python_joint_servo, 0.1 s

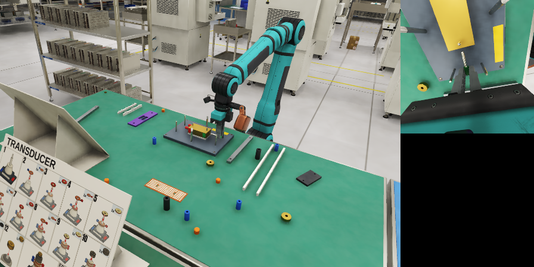R joints 30 -17 128 0 70 -99, 404 -201 851, 0 0 -100, -93 36 0, 11. Camera 1453 -149 1460, -86 -11 -50, -16 99 6
arm.servo_j([0.529, -0.305, 2.226, -0.002, 1.218, -1.735])
arm.gripper.move(0.011)

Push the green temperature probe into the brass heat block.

arm.servo_j([0.540, -0.309, 2.229, -0.006, 1.211, -1.753])
arm.gripper.move(0.000)
